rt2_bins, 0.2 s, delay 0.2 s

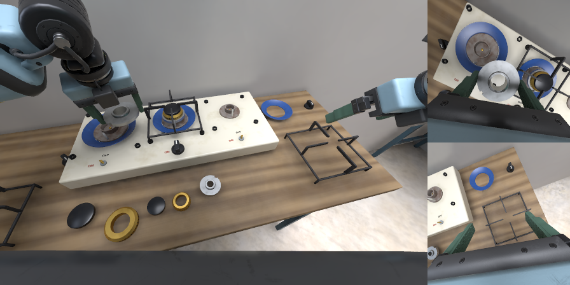R 466 -321 177, 49 4 -87, 9 -100 0, 110. L 505 234 152, 23 13 -97, 48 -88 0, 82. Base. Head 0 52. Camera 201 0 419, 62 0 -79, 0 -100 0

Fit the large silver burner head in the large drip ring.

0 128 128 128 128 128 128 0 134 146 123 128 128 157 94 128 128 128 128 128
